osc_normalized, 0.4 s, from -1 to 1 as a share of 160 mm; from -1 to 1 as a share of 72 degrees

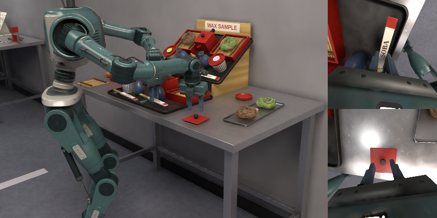R 543 -272 60, 12 17 -98, 83 -55 0, 42. L 380 -62 49, -3 6 -100, -82 -57 -1, 19. Base. Camera 272 -1805 606, 8 94 -33, 99 -10 -3

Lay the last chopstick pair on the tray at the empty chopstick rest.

[0.003, -0.002, -0.165, 0.004, 0.003, -0.001, 0.24, 0.002, -0.005, -0.125, -0.011, 0.001, 0.000, 0.76, 0.000, 0.000, 0.000]
